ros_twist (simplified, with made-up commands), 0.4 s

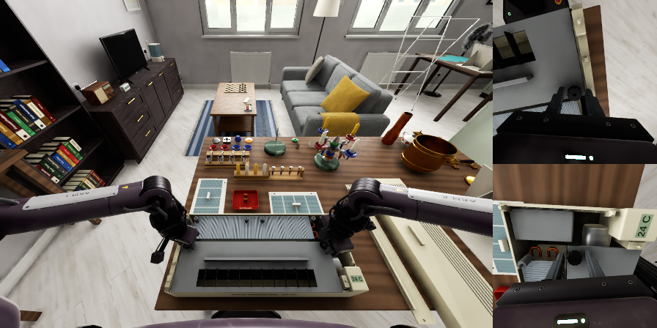R 348 -279 133, 0 0 -100, -99 -13 0, 40. L 350 212 133, -1 0 -100, 30 95 0, 40. Base. Head 0 45. Camera 136 -1 752, 70 0 -71, 0 -100 0

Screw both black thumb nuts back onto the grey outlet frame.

right_twist: {linear: {x: 0.000, y: 0.000, z: 0.000}, angular: {x: 0.00, y: 0.00, z: 0.00}}
right_gripper: {position: 0.000}
left_twist: {linear: {x: 0.000, y: 0.000, z: 0.000}, angular: {x: 0.00, y: 0.00, z: 0.00}}
left_gripper: {position: 0.000}
cmd_vel: {linear: {x: 0.000, y: 0.000}, angular: {z: 0.000}}
head: {pan: 0.00, tilt: 0.00}
